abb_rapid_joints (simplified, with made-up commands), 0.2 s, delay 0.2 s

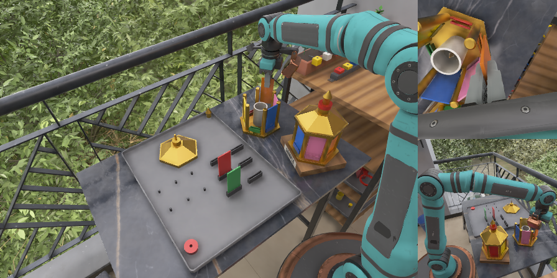R joints 5 10 97 0 73 134, 748 -57 876, 0 0 -100, 66 -75 0, 3. Camera 4 480 1479, 67 -24 -71, -40 -91 -8
MoveAbsJ [4.8,10.0,96.8,-0.1,72.9,133.7], v10, fine, tool0;
g_MoveTo 3.1;

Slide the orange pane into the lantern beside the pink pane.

MoveAbsJ [4.8,10.4,98.6,-0.1,70.7,135.1], v40, fine, tool0;
g_MoveTo 0.1;
